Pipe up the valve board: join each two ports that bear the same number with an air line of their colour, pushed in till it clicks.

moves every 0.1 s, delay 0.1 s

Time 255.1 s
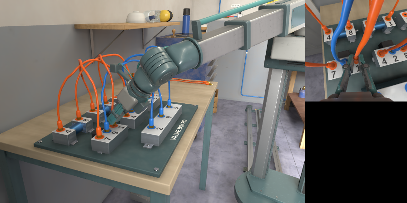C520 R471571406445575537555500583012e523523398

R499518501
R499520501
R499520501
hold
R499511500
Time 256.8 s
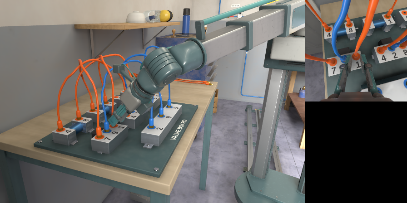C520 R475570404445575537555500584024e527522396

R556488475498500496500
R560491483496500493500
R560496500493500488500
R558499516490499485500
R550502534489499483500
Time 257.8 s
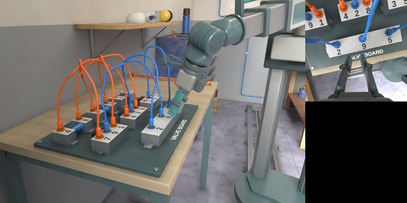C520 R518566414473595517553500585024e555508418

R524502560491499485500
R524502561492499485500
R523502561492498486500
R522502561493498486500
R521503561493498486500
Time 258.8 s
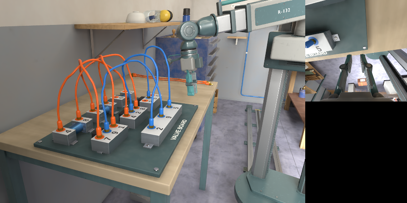C520 R540568469515598491549501587024e556507476

R519503563496499489500
R518504563496499490500
R517504563496498490500
R517504563497498491500
R516504563497498491500
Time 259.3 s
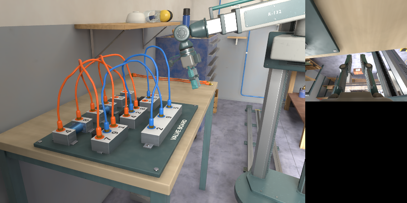C520 R549570500532593482546501589024e555512508

R516505564497498491500
R515505564497498492500
R515505564498498492500
R516505564498499492500
R516505564498499491500
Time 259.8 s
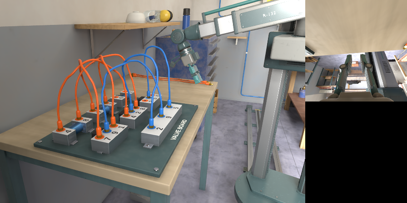C520 R556572526542588478544501590024e554515529

R515504565498498492500
R514504564498498492500
R514504561498498492500
R513504556498498492500
R510503546498498494500
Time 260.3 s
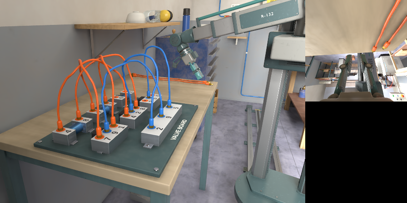C520 R564574554553581474543501590024e554521555

R508503535499499495500
R504502521
hold
R500500502
hold
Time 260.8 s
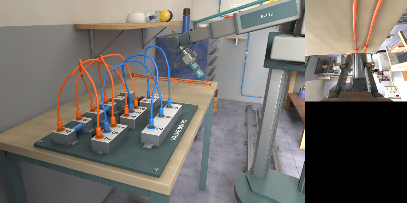C520 R567575568558576473542500591024e553524569

hold
R510508495499500498500
R520515491498500495500
R524520490498500494500
R520520491498500494500
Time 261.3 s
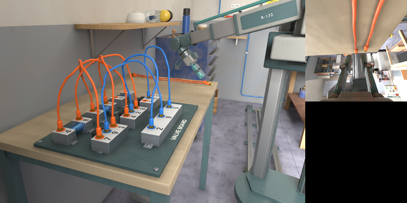C520 R570577567560575472542500591024e555527568

R514518494498500495500
R509514496
R504509498499500498500
hold
hold
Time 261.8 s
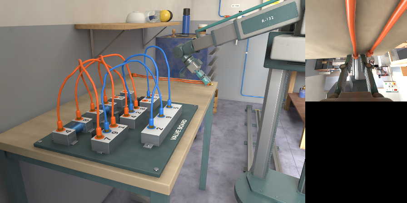C520 R577585564565569470542500591024e558536566

hold
R500500500500500500476
hold
hold
hold
hold
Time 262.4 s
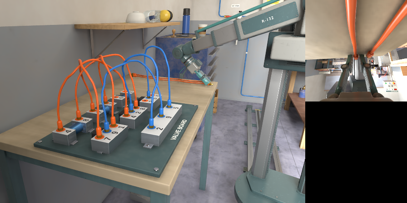C520 R577585564566569470542500591014e558536566

hold
hold
hold
hold
hold
R501488496502499505500
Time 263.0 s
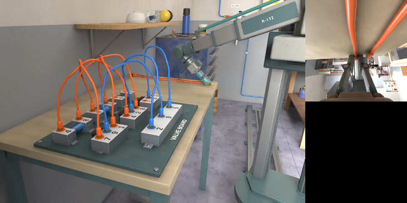C520 R577585564566569470542500591012e558536566

R500477492504498510500
R495469483506495515500
R488469475507492517500
R481473469507489518500
R476478465506487519500
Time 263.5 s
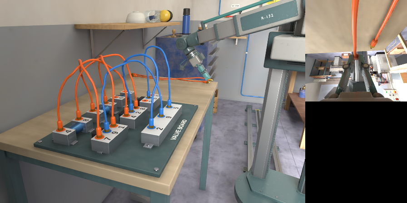C520 R575576559555580478537500593012e563522557

R472484465505487519500
R469489466504487519500
R467493470503487520500
R466496474503488520500
R465498479502489521500
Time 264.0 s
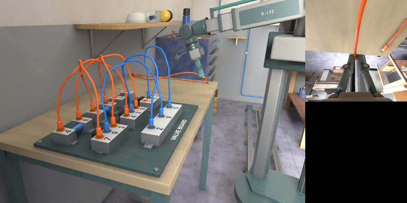C520 R561568543529596496515500599012e566508532

R464501483501490521500
R464502487501490522500
R464504489501490522500
R464505491500491522500
R464506493499491522500
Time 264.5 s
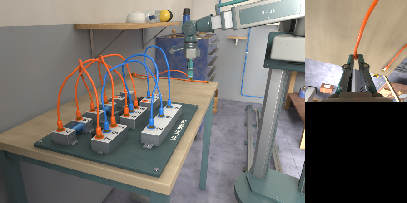C520 R546569536501600500501500600012e568506526

R464506494498491523500
R464507495498491523500
R464506493497491522500
R465505491497491521500
R466503486496489521500
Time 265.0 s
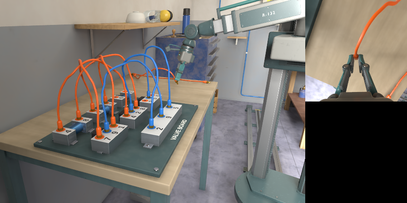C520 R530571533467594496487500599012e570511526

R467501481496488520500
R469498473495486518500
R472494465494484516500
R477489454495482513500
R482485445495480510500
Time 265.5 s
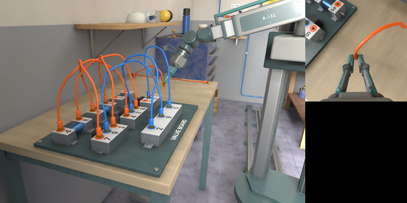C520 R514571522442579479465500594012e568518523

R486483438496479507500
R488483435497479504500
R487488437498481502500
R485493442499484502500
R484501454499489501500
